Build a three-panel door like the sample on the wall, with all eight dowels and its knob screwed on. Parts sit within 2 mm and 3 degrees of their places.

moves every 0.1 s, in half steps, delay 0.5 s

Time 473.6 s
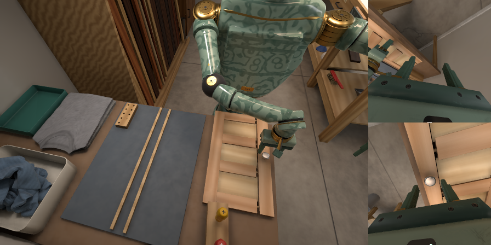C553 R585674338499600500402500520055e528620383 L635631304470594483547500412070e696594369

R498532499502500500500
R498540499
R498536499
R498522500500500498500
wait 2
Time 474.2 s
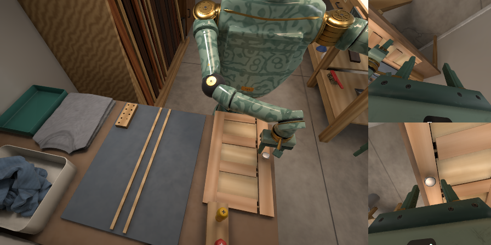C553 R585676338499600500402500519055e529622383 L635631304470594483547500412070e696594369

hold
R500498500500500500460
R500498500500500500460
R500498500500500500460
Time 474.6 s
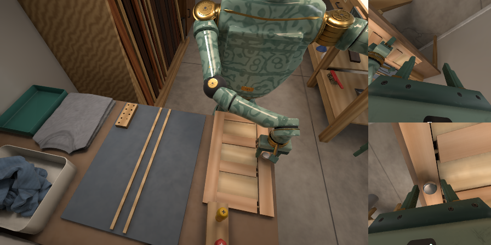C553 R585682337500600501402500519055e530624384 L635631304470594483547500412070e696594369

R500500502500500500470
hold
hold
R500490502499500496500
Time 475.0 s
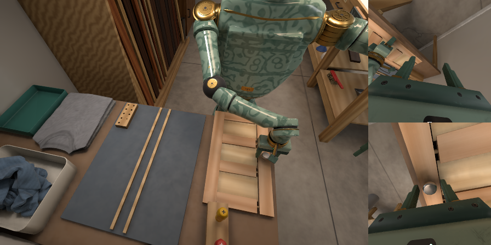C553 R585682337500600501402500519030e530624384 L635631304470594483547500412070e696594369

R499480502498500490500
R497462503496500483500
R493448504494500477500
R487436505495500470500
R481430505494500467500
R473424507493500465500
